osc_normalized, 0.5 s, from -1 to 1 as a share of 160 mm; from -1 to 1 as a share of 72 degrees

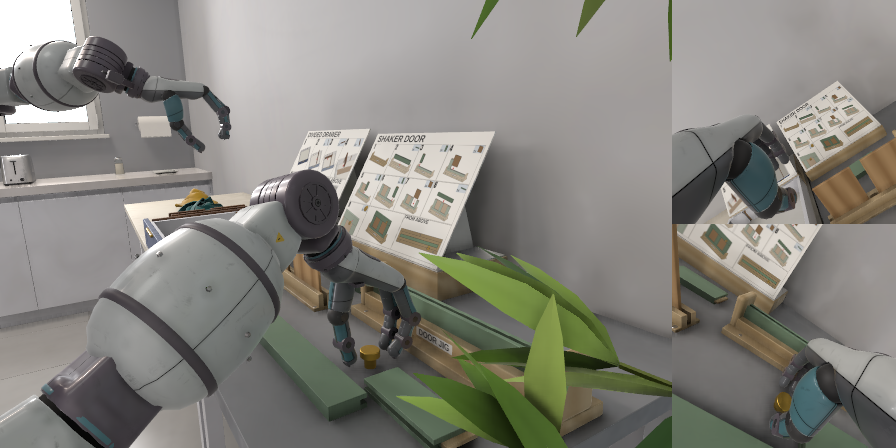R 662 -217 31, -1 0 -100, 100 0 -1, 45, tips 21 25 154, 30 90 154, 6 90 154. L 575 298 335, 43 1 -90, -90 0 -43, 40, tips 21 -28 153, 30 -88 155, 6 -88 154. Base. Camera 347 -731 342, 45 87 -21, 88 -47 -4

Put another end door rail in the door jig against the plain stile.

[0.066, 0.141, 0.395, 0.000, -0.001, 0.007, 0.01, 0.000, -0.051, -0.003, 0.000, 0.058, 0.000, 0.000, 0.052, 0.000, 0.000, 0.000, 0.000, 0.000, 0.000, 0.000, 0.33, 0.000, 0.000, 0.000, 0.000, 0.000, 0.000, 0.000, 0.000, 0.000, 0.000, 0.000, 0.000]
